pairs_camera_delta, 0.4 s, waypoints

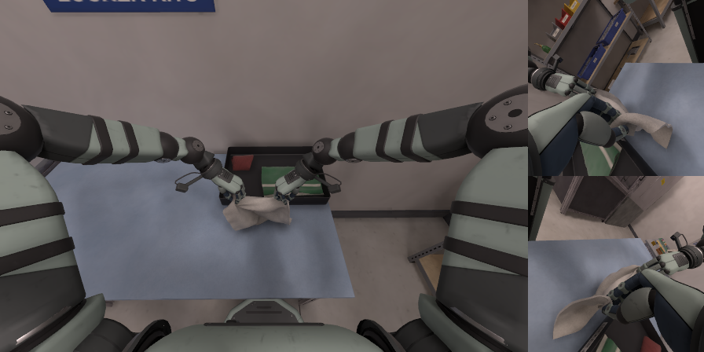R 69 78 565, -1 64 77, -96 20 -17, 2, tips 12 29 105, 19 40 105, 3 46 106, -11 38 102. L -98 75 567, 1 64 77, -97 -20 17, 3, tips 14 -33 103, 18 -50 106, 3 -47 105, -11 -43 102. Base. Head 0 50. Camera 1468, 0 -64 -77

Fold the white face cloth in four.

R: position x=-26 y=+60 z=-11 rotation rx=-1.5 ry=+0.3 rz=+0.3 grip=-2 thumb thumb_x=+2 thumb_y=+16 thumb_z=-6 index index_x=-3 index_y=-10 index_z=-5 middle middle_x=+1 middle_y=-5 middle_z=-2 ring ring_x=+0 ring_y=+1 ring_z=+0 | L: position x=-27 y=+60 z=-10 rotation rx=-1.8 ry=-0.3 rz=+0.2 grip=-3 thumb thumb_x=+0 thumb_y=-9 thumb_z=-3 index index_x=-1 index_y=+10 index_z=-3 middle middle_x=+0 middle_y=+3 middle_z=-1 ring ring_x=+0 ring_y=+0 ring_z=+0 | base forward=+0 left=+0 turn_left=+0.0
